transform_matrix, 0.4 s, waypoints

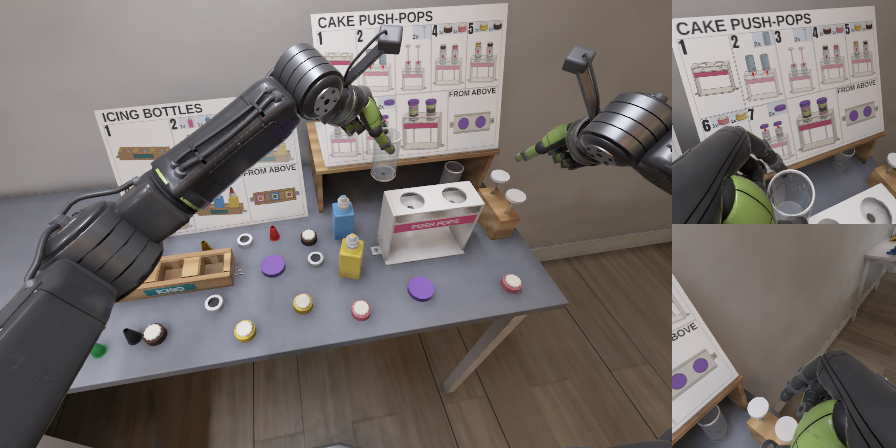R 519 -454 1047, 57 20 -80, 32 -95 0, 26, tips 15 18 124, 15 75 126, 6 43 74, -10 40 66, -21 39 59. L 569 -187 1075, -6 -59 -81, -100 10 0, 26, tips 15 -18 124, 16 -75 125, 6 -45 63, -10 -43 56, -22 -42 51. Base. Head -10 48. Camera 101 -18 1400, 65 -11 -75, -17 -98 0
right matrix: 0.756 0.317 0.572 0.519 0.250 -0.948 0.195 -0.454 0.604 -0.005 -0.797 1.047; gripper: 0.026; thumb: 0.015 0.018 0.124; index: 0.015 0.075 0.126; middle: 0.006 0.043 0.074; ring: -0.010 0.040 0.066; little: -0.021 0.039 0.059
left matrix: -0.077 -0.995 -0.060 0.569 -0.805 0.097 -0.585 -0.187 0.588 0.003 -0.809 1.075; gripper: 0.026; thumb: 0.015 -0.018 0.124; index: 0.016 -0.075 0.125; middle: 0.006 -0.045 0.063; ring: -0.010 -0.043 0.056; little: -0.022 -0.042 0.051
base: 0.000 0.000 0.000
head: -0.175 0.842

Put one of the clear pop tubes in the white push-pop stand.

right matrix: 0.755 0.319 0.573 0.519 0.253 -0.948 0.194 -0.453 0.605 -0.002 -0.796 1.047; gripper: 0.027; middle: 0.007 0.043 0.073; ring: -0.010 0.040 0.065; little: -0.021 0.039 0.060
left matrix: -0.081 -0.995 -0.059 0.571 -0.805 0.100 -0.584 -0.189 0.587 0.000 -0.809 1.053; gripper: 0.011; thumb: 0.017 -0.044 0.118; index: 0.018 -0.050 0.119; middle: 0.006 -0.044 0.064; little: -0.021 -0.041 0.051
